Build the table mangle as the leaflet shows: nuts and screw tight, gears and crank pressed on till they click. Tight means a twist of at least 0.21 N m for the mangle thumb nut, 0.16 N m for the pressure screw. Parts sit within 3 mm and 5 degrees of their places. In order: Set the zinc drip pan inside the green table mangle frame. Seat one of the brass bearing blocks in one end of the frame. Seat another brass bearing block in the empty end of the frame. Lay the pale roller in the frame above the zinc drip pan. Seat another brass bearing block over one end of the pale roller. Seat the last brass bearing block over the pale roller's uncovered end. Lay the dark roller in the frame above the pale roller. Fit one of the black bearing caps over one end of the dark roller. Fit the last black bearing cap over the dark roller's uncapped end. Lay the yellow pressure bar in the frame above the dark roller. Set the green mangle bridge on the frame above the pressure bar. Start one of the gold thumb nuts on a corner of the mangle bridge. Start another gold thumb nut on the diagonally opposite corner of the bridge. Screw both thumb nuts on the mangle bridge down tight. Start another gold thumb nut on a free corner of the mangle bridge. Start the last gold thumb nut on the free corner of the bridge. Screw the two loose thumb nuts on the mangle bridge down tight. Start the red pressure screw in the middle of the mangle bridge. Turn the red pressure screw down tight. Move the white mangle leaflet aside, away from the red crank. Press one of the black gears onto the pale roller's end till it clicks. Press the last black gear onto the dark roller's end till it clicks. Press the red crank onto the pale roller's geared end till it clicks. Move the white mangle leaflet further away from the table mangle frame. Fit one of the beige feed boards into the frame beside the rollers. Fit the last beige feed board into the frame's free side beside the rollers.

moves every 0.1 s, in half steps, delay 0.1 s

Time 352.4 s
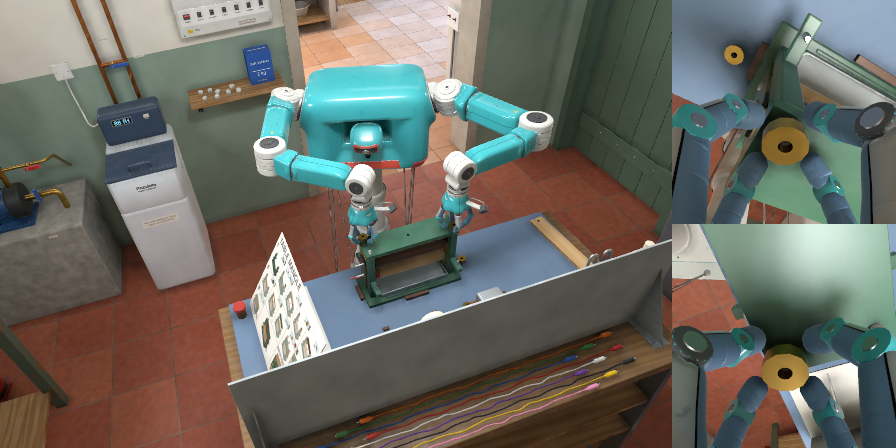C542 R499760527500600501434501424034t500476623i524500623m500524623r476500623e437705562 L568760536500600500514500401035t500524623i524500623m500476623r476500623e630707574

R501496502502380499500 L501498502500380500500
R501498502502380499500 L501498502500380500500
R499498503502380499500t500504500i496500500m500495500r505500500 L499496503500382500500t500495500i495500500m500505500r505500500e502494499
R499498503502380499500t500509500i492500500m500492500r509500500 L499496503498382501500t500493500i493500500m500507500r507500500
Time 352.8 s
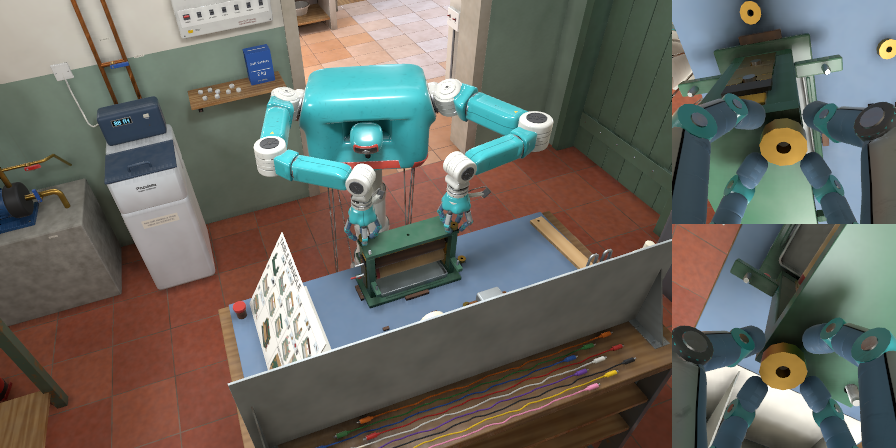C542 R499760527500600500517500401034t500476623i524500623m500524623r476500623e437705562 L568760536500600500586500449035t500524623i524500623m500476623r476500623e630708574

R501496502502392499500t500504498i493500498m500493497r508500497 L501496502498392501500t500494498i492500497m500508497r508500497
R501498502500434500500t500502500i498500500m500497500r504500500 L501500504500434500500t500496500i497500500m500503500r504500500
Ri496500500r500500499 L501498502500476500500t500499500i500500501m500504500r505500500
Rt500506499i494500498m500493498r508500497 Lt500495498i493500498m500507498r507500498
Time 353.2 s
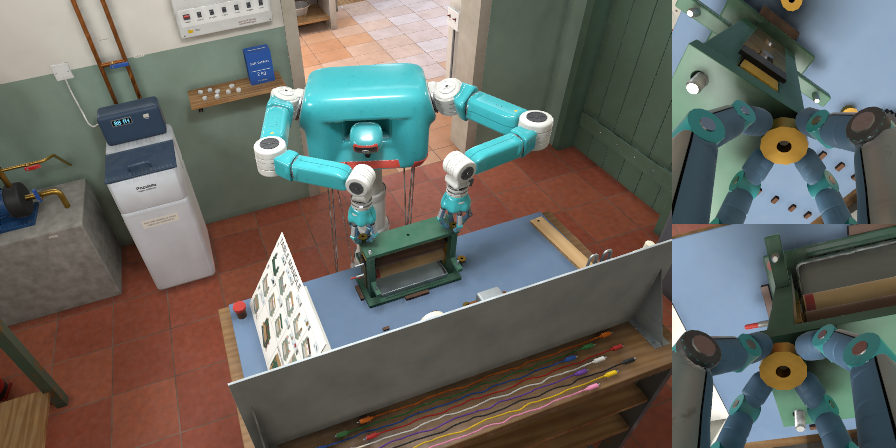C542 R499760527499600500578501437024t500481622i519500622m500519622r481500623e437705562 L568760536500600499599500517024t500519623i519500622m500482622r482500622e630707575

Rt500512495i484500492m500483492r518500491 Lt500489494i483500491m500516492r516500491
R501498502500512500500t500512494m500483491 L501498502500512500500t500488494i482500490m500516491r516500491
R501496502500554500500 L501498504500554500500
R501496502498596501500m500485492 L501496504500596500500i484500492
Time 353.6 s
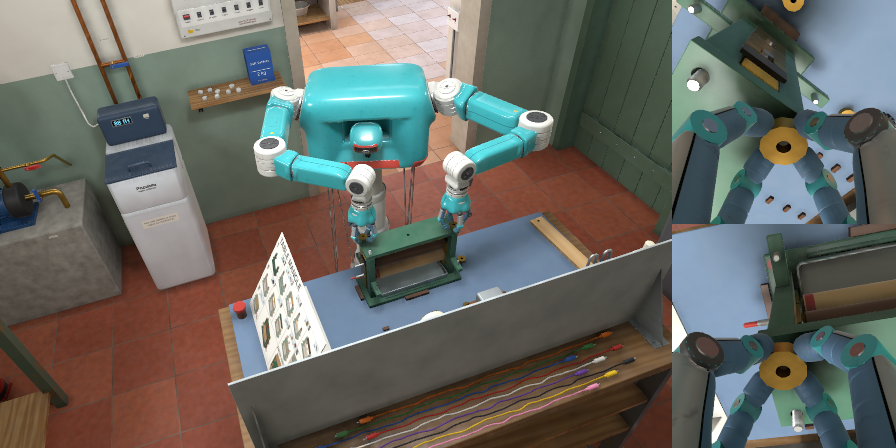C542 R499760527499600500576501436021t500483623i517500622m500517622r483500623e437705562 L568761535500600499599500516021t500517622i517500622m500483622r483500622e630707575

R501496502498616501500 L501496502500616500500r516500492
R501496502498618501500 L501496502500620500500i483500491m500516491r516500491
R501496502498620501500 L501496504500620500500t500488494i482500490m500517490r518500490
R501496504498620501500 L501496502500620500500m500518490
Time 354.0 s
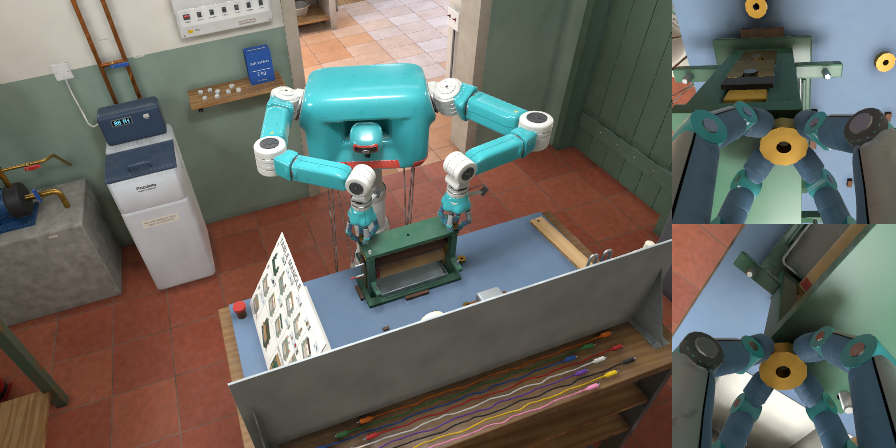C542 R499760527500600500509501400020t500483622i517500622m500517622r483500623e437704562 L568761536499600500581501441021t500517622i517500622m500483622r483500622e630707575

R501496504498620501500 L501496502499620498500t500487493i480500489m500519489r519500489
R501496504498620501500 L501496502499620498500t500486492i479500488m500520488r520500488
R501496504498620501500i485500492m500483491r518500491 L501496502500620500500r521500488
R501496504498618501500t500512493i482500490m500481489r520500489e497508499 L501496502500618500500m500521488
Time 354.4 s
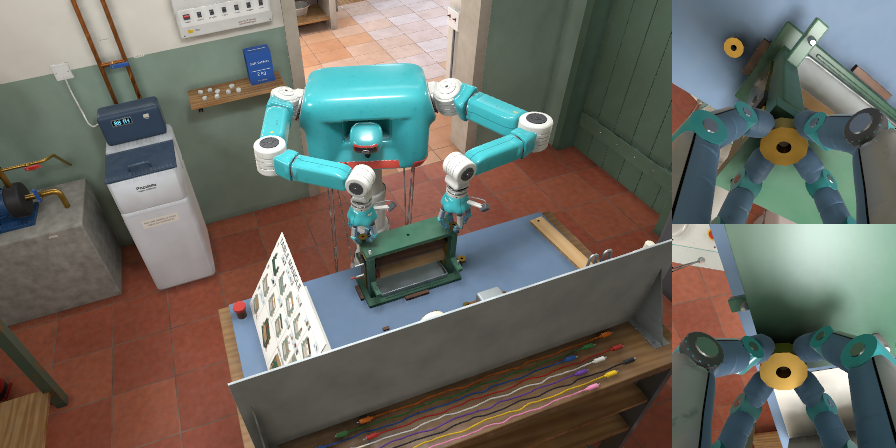C542 R499760527500600501428500430021t500483622i517500622m500517622r483500623e437704562 L568761536500600501506501400020t500517622i517500622m500483622r483500622e630708574

R501496504498618501500t500514493i480500489m500479488r522500488 L501496504500618500500
R501496504498620501500t500515492i479500488m500478487r523500487 L501496502500620500500
R501496504498620501500 L501496502500620500500
R501496504498620501500t500512494i482500491m500481490r519500490 L501496502500620500500
